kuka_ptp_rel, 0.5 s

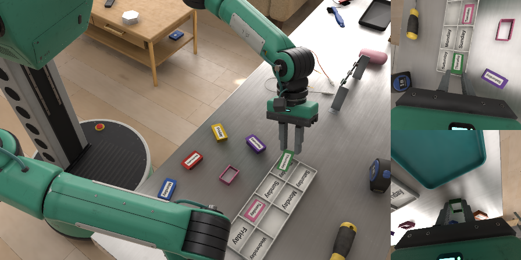R joints 85 35 -96 48 -71 98 44, 701 -360 18, -35 21 -91, -52 -85 0, 30. L joints 86 -1 -91 33 -81 61 -74, 844 -41 54, 26 -36 -90, -92 19 -34, 27. Torso joints 594. Camera 858 -608 727, -29 58 -76, 90 43 -1

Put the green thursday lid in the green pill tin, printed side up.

R: GRIP(22.8)
L: PTP_REL {A1 -1.46, A2 -0.62, A3 0.30, A4 -1.65, A5 0.18, A6 -1.14, A7 -2.05}
L: GRIP(21.0)
